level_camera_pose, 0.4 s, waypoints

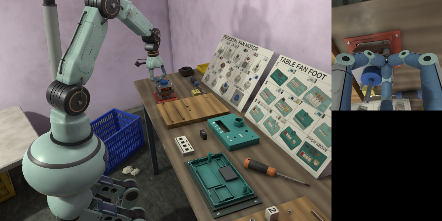R -102 549 1272, 0 100 0, 38 0 93, 4, tips 0 -11 133, 10 5 133, -7 4 133. Base. Camera 633, -5 50 87, 100 9 0
R475637568500600500538500593004t500500500i500500500m500500500 B500500500

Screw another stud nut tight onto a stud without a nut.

R474637568500600500469500595009m500501500 B499501500
